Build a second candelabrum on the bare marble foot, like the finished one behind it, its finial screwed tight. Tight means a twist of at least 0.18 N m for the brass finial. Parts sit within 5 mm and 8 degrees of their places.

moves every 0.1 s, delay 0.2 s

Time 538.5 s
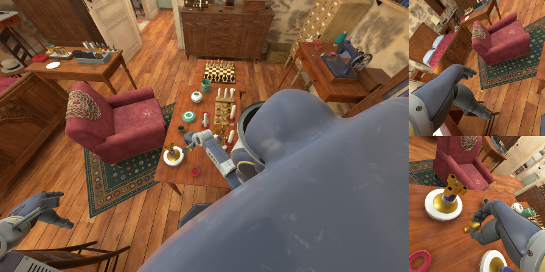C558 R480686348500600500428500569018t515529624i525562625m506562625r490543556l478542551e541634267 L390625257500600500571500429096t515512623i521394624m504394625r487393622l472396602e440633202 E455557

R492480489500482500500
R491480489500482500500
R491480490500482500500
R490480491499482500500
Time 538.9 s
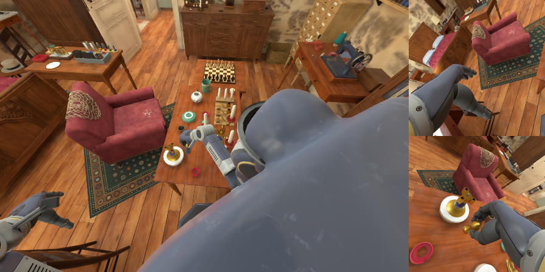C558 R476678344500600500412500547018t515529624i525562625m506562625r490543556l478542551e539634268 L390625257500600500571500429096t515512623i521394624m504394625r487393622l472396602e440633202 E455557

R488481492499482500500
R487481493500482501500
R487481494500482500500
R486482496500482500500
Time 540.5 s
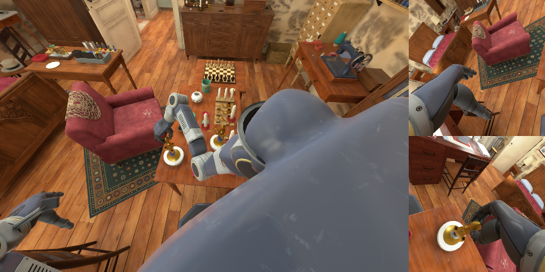C558 R450661344500600500414500449018t515529624i525562625m506562625r490543556l478542551e503627294 L391625256500600500571500429096t515512623i521394624m504394625r487393622l472396602e440633202 E455557

R501507499500499500500
R501504499
hold
hold
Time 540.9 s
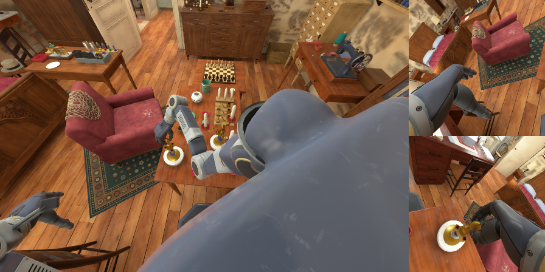C558 R450665344500600500416500446018t515529624i525562625m506562625r490543556l478542551e503627295 L391625256500600500571500429096t515512623i521394624m504394625r487393622l472396602e440633202 E455557

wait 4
R500500500
R499502500
R499503499t503525491i497485494m500487494
R499504499
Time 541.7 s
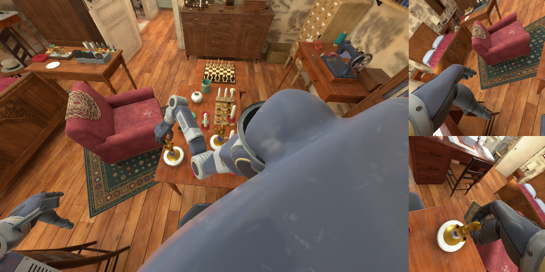C558 R450666344500600500416500446018t515529624i525562625m506562625r490543556l478542551e503627295 L391625256500600500571500429096t515512623i521394624m504394625r487393622l472396602e440633202 E455557

R500504499
R501504499
R501504499
R501504499
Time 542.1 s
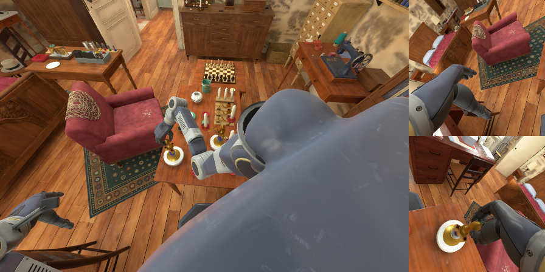C558 R450668344500600500416500446018t515529624i525562625m506562625r490543556l478542551e503627295 L391625256500600500571500429096t515512623i521394624m504394625r487393622l472396602e440633202 E455557

R501503499
Rt503527490m499489495
R500499499
hold
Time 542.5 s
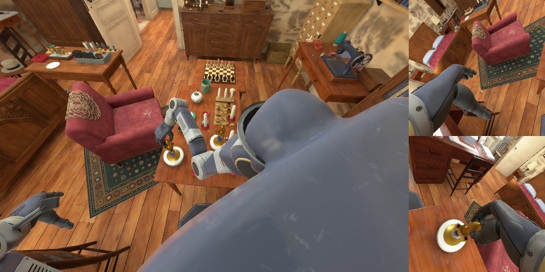C558 R449669344500600500416500446018t515528624i525561625m506562625r490543556l478542551e503628295 L390625257500600500571500429096t515512623i521394624m504394625r487393622l472396602e440633202 E455557

hold
hold
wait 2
R501499499500503500500t503525491i497488495
R502499499500509500500t502521493i497490496m500491496
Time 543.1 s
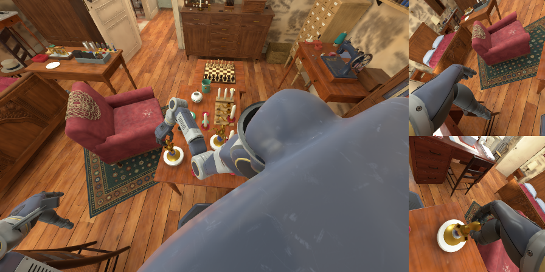C558 R450669344500600500416500446018t515528624i525561625m506562625r490543556l478542551e503628295 L390625257500600500571500429096t515512623i521394624m504394625r487393622l472396602e440633202 E455557

R502500499500527500500t502519495i497490497m500492497
R502500498500544500500t502516495i498490497m500493497
R502500498500551500500t502515495i498491497
R502500498500552500500t503514496i498492497m500494497
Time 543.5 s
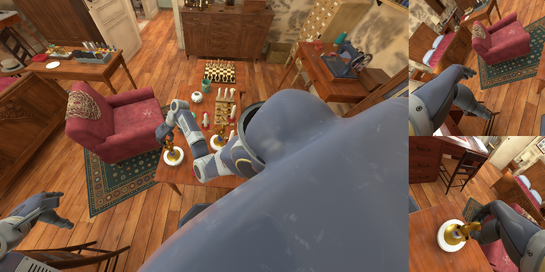C558 R450669344500600500404500473019t515528624i524562625m506562625r490543556l478542551e510631286 L391625256500600500571500429096t515512623i521394624m504394625r487393622l472396602e440633202 E455557

R502500498500549500500
R502500498500546500500t503512497e522503481
R501500498501545500500e510501484
R501499498501545500500t503511497e499499487
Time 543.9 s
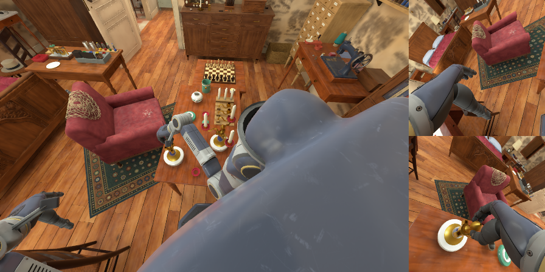C558 R450669344500600499411500546019t514529624i523563625m506564625r490543556l478542551e523635275 L391625256500600500571500429096t515512623i521394624m504394625r487393622l472396602e440633202 E455557

R501499498500546500500e485497487
R501500498500550499500i499491498
R501500497500553499500
R501500497500554499500e447484486
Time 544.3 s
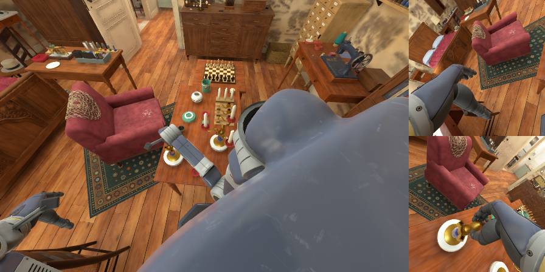C558 R450669344499600500462500592020t515529624i523563625m506563625r490543556l478542551e518634269 L390625256500600500571500429096t515512623i521394624m504394625r487393622l472396602e440633202 E455557

R500500497500554499500
R500500497499554499500
R500500498499554500500
R500500498499555500500
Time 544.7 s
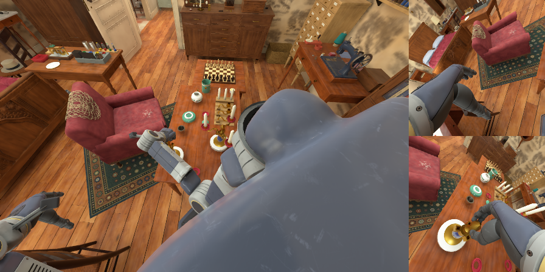C558 R450669344499600500542500591019t515529624i524564626m506563625r490543556l478542551e494625266 L390625257500600500571500429096t515512623i521394624m504394625r487393622l472396602e440633202 E455557

R500499498500549499500
R499498498500529499500
hold
R500499498t501510498
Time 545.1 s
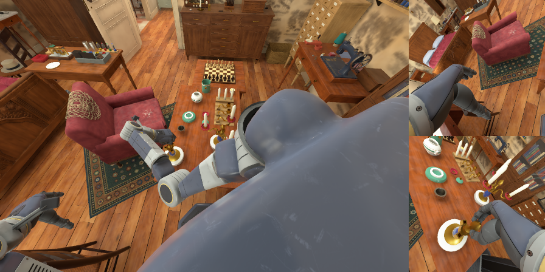C558 R450669344500600501592500539019t515529624i524563626m506563625r490543556l478542551e477613275 L391625257500600500571500429096t515512623i521394624m504394625r487393622l472396602e441633202 E455557

R500499498499500500500
hold
hold
R499500498499497500500t501508498i498494498m500496499
